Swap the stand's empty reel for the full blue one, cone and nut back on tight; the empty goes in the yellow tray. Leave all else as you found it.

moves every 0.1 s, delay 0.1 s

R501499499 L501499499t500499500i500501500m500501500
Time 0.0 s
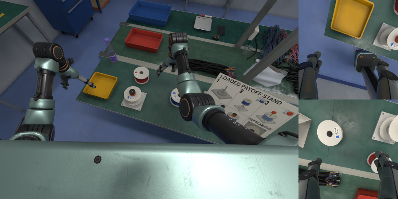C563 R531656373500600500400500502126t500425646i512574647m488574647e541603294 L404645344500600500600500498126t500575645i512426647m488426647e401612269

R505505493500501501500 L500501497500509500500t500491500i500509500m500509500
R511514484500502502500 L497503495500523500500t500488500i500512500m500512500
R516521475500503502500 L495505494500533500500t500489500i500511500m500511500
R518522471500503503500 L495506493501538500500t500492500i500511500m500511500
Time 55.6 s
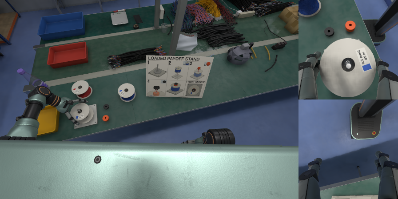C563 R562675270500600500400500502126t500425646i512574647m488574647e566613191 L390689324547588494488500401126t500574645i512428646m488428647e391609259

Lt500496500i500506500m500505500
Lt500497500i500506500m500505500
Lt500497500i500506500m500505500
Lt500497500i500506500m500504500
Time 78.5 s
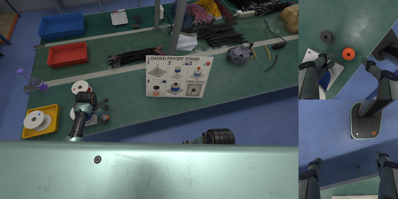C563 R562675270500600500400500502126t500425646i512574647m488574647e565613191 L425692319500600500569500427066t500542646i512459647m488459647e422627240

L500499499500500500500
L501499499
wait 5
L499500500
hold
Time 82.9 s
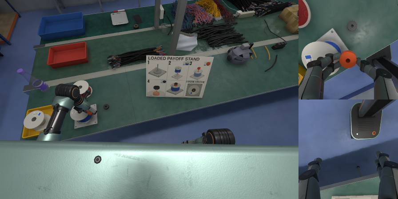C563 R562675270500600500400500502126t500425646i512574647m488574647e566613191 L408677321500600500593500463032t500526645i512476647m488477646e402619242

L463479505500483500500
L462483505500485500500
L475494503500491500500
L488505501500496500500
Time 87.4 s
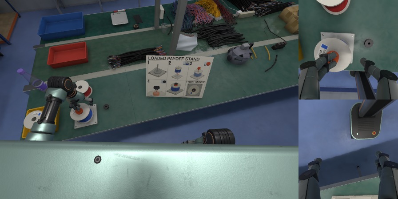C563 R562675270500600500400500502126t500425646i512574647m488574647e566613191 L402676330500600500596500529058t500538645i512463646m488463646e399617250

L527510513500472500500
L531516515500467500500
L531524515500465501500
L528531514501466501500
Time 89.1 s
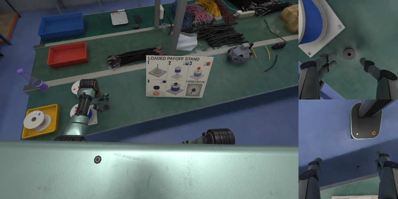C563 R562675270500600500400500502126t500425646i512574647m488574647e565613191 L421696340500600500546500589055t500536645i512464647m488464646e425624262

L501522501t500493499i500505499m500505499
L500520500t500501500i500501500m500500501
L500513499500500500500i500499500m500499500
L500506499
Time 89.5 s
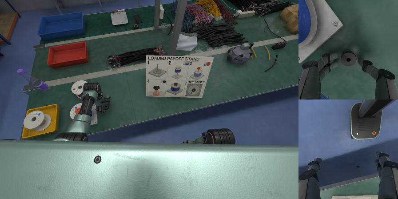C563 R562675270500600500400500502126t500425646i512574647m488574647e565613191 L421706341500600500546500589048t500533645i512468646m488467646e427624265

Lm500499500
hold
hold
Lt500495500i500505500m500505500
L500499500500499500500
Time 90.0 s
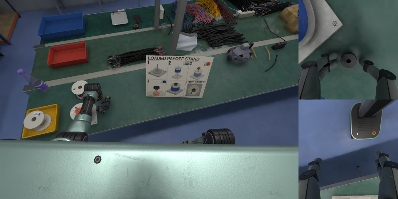C563 R562675270500600500400500502126t500425646i512574647m488574647e565613191 L421706341500600500546500589051t500535645i512466646m488466646e427624265

hold
Lt500495500i500504500m500505500
Lt500495500i500504500m500505500
Lt500495500i500504500
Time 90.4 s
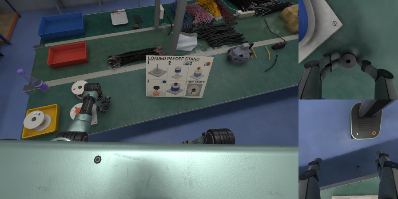C563 R562675270500600500400500502126t500425646i512574647m488574647e565613191 L421706341500600500545500589039t500528645i512472646m488472646e427624266

Lt500495500i500504500m500504500
Lt500498500i500504500m500504500
Lt500499500i500500501m500501500
L500500499t500488496i500508498m500508498
Lt500477491i500517495m500516495
L500499499t500470486i500523491m500523491
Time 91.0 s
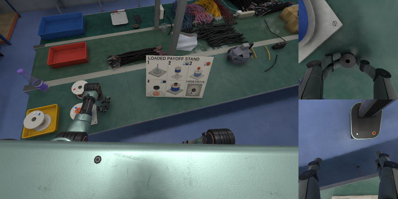C563 R562675270500600500400500502126t500425646i512574647m488574647e565613191 L421706341500600500545500589032t500525645i512475647m488475647e427624266

L501495499i500523491m500523491
L500487499t500472487i500525491m500524491
L495471497
L488458494500498500500i500524491
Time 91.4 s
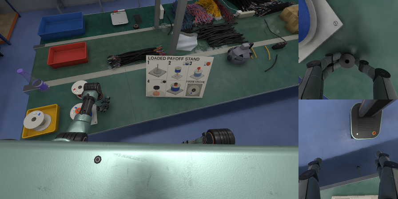C563 R562675270500600500400500502126t500425646i512574647m488574647e565613191 L422704341500600500545500589029t500522644i512476646m488476646e427624265

L478455488500496500500
L470458483500495500500
L468466482500496500500
L469473483500496500500
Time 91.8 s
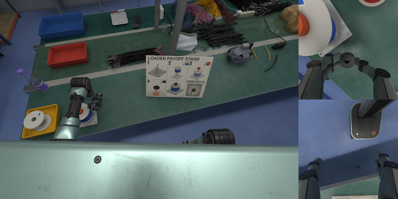C563 R562675270500600500400500502126t500425646i512574647m488574647e565613191 L413686337500600500540500591029t500522644i512476646m488476646e416623257

L469478483499496499500
L468479483499496500500
L466480482500497500500
L467482481500497500500
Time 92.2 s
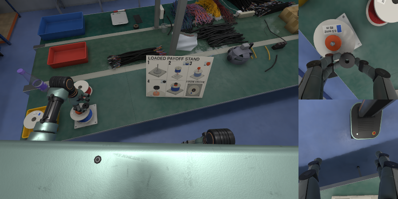C563 R562675270500600500400500502126t500425646i512574647m488574647e566613191 L399676329500600500535500594029t500522644i512476646m488476646e399617250

L477493486
L489505493
L497508498
L500504500
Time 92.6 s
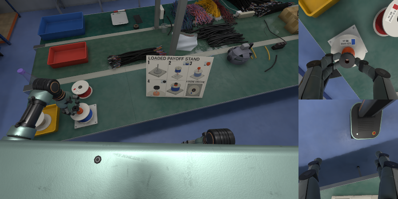C563 R562675271500600500400500502126t500425646i512574647m488574647e566613191 L389673324500600500532500595029t500522644i512476646m488476646e388609245

hold
L500499499
hold
hold
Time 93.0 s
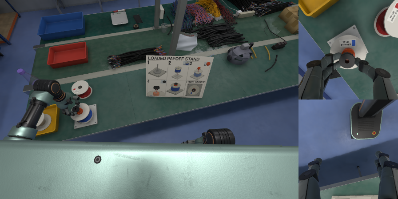C563 R562675270500600500400500502126t500425646i512574647m488574647e566613191 L389675324500600500532500595029t500522644i512476646m488476646e388609245

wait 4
L501499499
hold
hold
L502501501
L503503502
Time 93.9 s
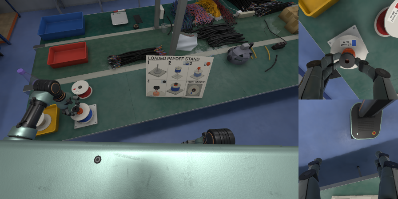C563 R562675270500600500400500502126t500425646i512574647m488574647e566613191 L389675324500600500532500595029t500522644i512476646m488476646e388609245

L503504501
L501504500
L500504500
L500504499
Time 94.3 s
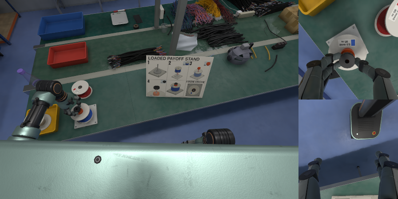C563 R562675270500600500400500502126t500425646i512574647m488574647e566613191 L389677324500600500532500595029t500522644i512476646m488476646e390611245

L501503499
hold
hold
L501500499500505499500
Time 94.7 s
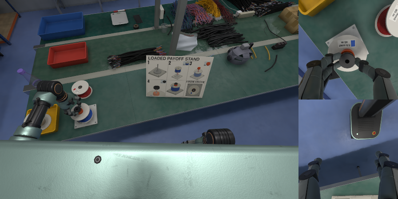C563 R562675270500600500400500502126t500425646i512574647m488574647e565613191 L389678325499600500532500595029t500523644i512476646m488476646e390612246

L502500499500513499500
L502501498500530500500
L502500498501546500500
L502500498501554500500
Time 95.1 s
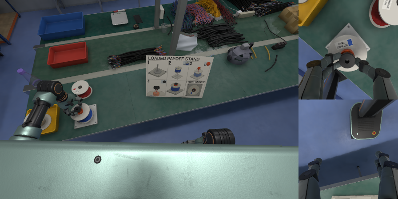C563 R562675270500600500400500502126t500425646i512574647m488574647e566613191 L389678325500600500560501580029t500523644i512476646m488476646e390612246

L502500498500556500500
L502500498500554500500
L502500499500555499500
L502500499500555499500
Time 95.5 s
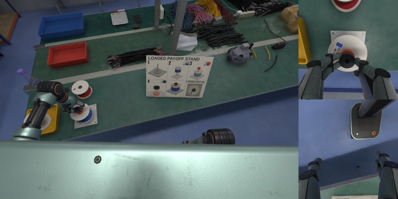C563 R562675270500600500400500502126t500425646i512574647m488574647e566613191 L390678324499600500599501510029t500522644i512476646m488476646e390611245

L502500498500555500500
L502500499500555500500
L502500499500554499500
L501500499500554499500
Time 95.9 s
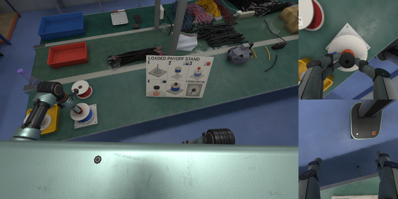C563 R562675270500600500400500502126t500425646i512574647m488574647e566613191 L389678324499600500576501435029t500522644i512476646m488476646e390611245

L502500499500555500500
L502500499500554500500
L502500499499556500500
L502500499499554500500
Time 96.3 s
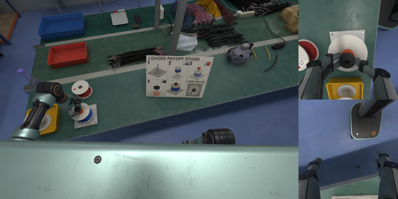C563 R562675270500600500400500502126t500425646i512574647m488574647e566613191 L389678324499600501504501400029t500522644i512476646m488476646e390611244

L502500499499554500500
L502500499499555499500
L502500499499555499500
L502500499500555500500
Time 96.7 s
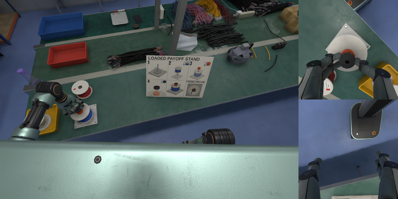C563 R562675270500600500400500502126t500425646i512574647m488574647e566613191 L389678324500600500430500429029t500523644i512476646m488476646e390611245

L502499499500555500500
L503499499500555500500
L503500499500555500500
L503500499500555501500
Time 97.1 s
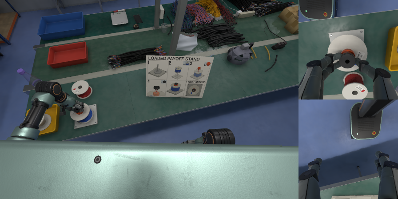C563 R562675270500600500400500502126t500425646i512574647m488574647e566613191 L389678324500600500400500503029t500523645i512476646m488477646e389611245

L503499499500555501500
L503499499500555500500
L502499499500554500500
L503499499500554501500
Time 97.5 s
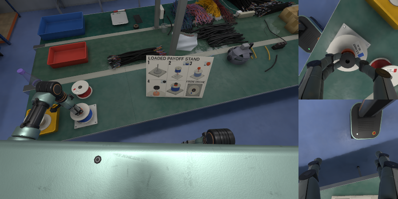C563 R562675270500600500400500502126t500425646i512574647m488574647e566613191 L389678324500600500433500574029t500523645i512477646m488477646e390611245

L503499499500552501500
L502497499500532500500
L502495499
hold
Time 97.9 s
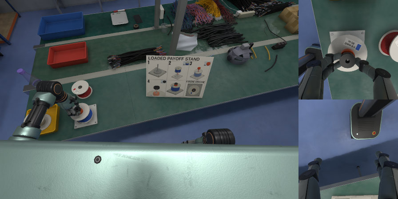C563 R562675270500600500400500502126t500425646i512574647m488574647e566613191 L389678324500600500486500599029t500523645i512477646m488477646e390611245

hold
hold
L501497498t500485495i500512496m500512496
L501499497500498500500t500499500i500500501m500500501
L501499497500494500500t500501500i500498500m500498500
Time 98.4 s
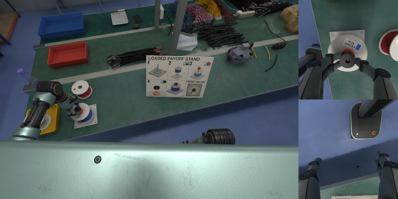C563 R562675270500600500400500502126t500425646i512574647m488574647e566613191 L389678324500600500486500599030t500524645i512477646m488477646e390611245

L501499497500487500500t500502500i500497500m500497500
L501499498500470500500t500502499i500496499m500496499
L500499498500453501500i500496500m500496500
L499499499500445501500t500501499i500498500
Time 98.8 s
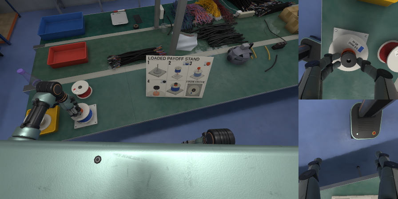C563 R562675270500600500400500502126t500425646i512574647m488574647e566613191 L389678324500600500455500589038t500529645i512473646m488474646e390611245

L500499499500445500500
L501499499500444500500
L501499499500446500500t500499500
L501499500501445500500t500500501
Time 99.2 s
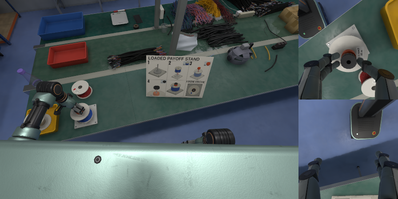C563 R562675270500600500400500502126t500425646i512574647m488574647e566613191 L389678324500600500404500527041t500530644i512472646m488472646e390611245

L500499500500444500500
L500499499500444500500
L501499499500444500500t500501500i500499500m500499500
L501499500500445500500i500499501
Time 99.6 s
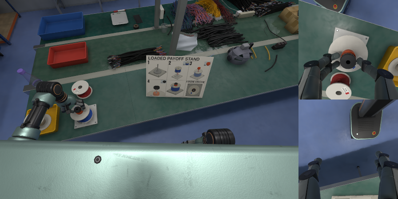C563 R562675270500600500400500502126t500425646i512574647m488574647e566613191 L389678324500600500415500447041t500530645i512472646m488472646e390611245

L501499500500445500500t500501500
L500499499500445500500m500499500
L500499499500444500500i500499500
L501499499500445500500
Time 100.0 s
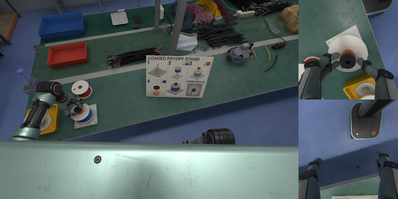C563 R562675270500600500400500502126t500425646i512574647m488574647e566613191 L389678324500600500482500402043t500530645i512471647m488471646e390611245

L501499500500446500500
L501499500500445501500
L500498499500444501500
L501498499501444500500
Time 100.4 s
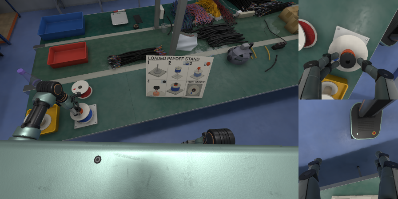C563 R562675270500600500400500502126t500425646i512574647m488574647e566613191 L389678324500600499560500420043t500530645i512470647m488471646e390611245

L501499499501444500500
L500499499500445500500
L500499499500445500500
L500499500500444500500
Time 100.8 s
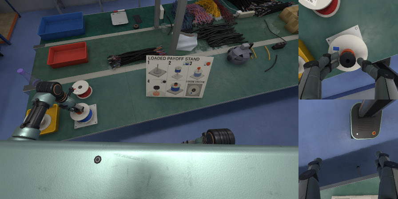C563 R562675270500600500400500502126t500425646i512574647m488574647e566613191 L389678324500600500600500491043t500530645i512470647m488471646e390611245

L501499500500445500500
L501499499500444500500
L501499499500444500500
L500499499500444500500
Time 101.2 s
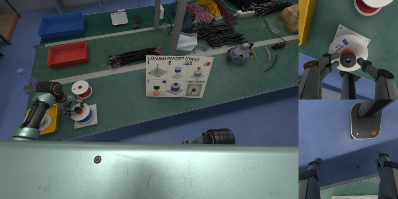C563 R562675270500600500400500502126t500425646i512574647m488574647e566613191 L389678324500600500574500567043t500530645i512470647m488471646e390611245

L500499500500448500500
L501499500500467501500
L501499499500489501500
L501499499500498500500
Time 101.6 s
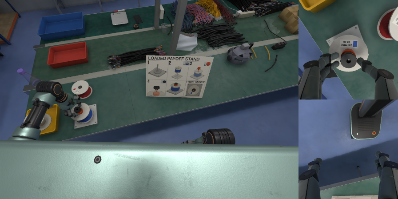C563 R562675270500600500400500502126t500425646i512574647m488574647e566613191 L389678324500600500523500597043t500530645i512470647m488471646e390611245

hold
Lt500496500i500504500m500503501
L500499500500501500500t500495500i500505500m500504501
Li500505500m500504500
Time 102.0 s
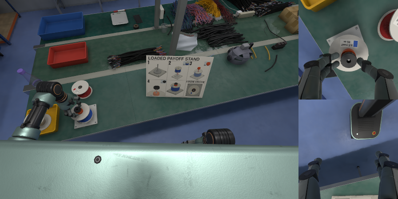C563 R562675270500600500400500502126t500425646i512574647m488574647e566613191 L389678324500600500523500597040t500529645i512471647m488472647e390611245

L500499499500502500500t500501500i500505500m500505500
Li500505500m500506500
L500499498500503500500i500505500
L500499499500505500500i500501500m500505500
